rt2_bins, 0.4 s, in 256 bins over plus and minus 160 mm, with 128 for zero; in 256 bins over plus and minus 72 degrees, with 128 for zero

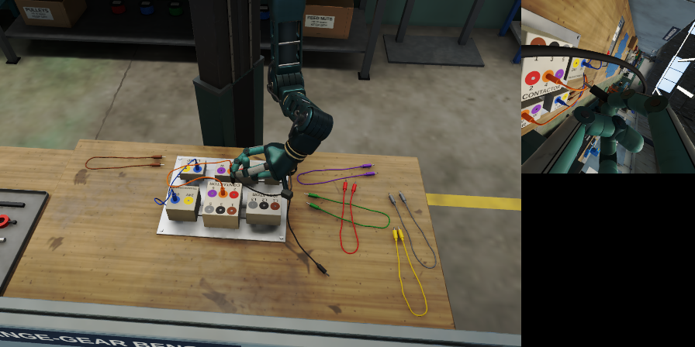R 173 -332 1058, -72 -59 -36, -39 -9 92, 14, tips 0 29 105, 8 4 147, -7 4 148. Base. Camera 621 -827 1866, -38 51 -77, 80 60 0

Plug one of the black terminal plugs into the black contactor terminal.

0 117 103 84 144 133 103 254 128 128 128 128 128 128 128 128 128 128 128 128
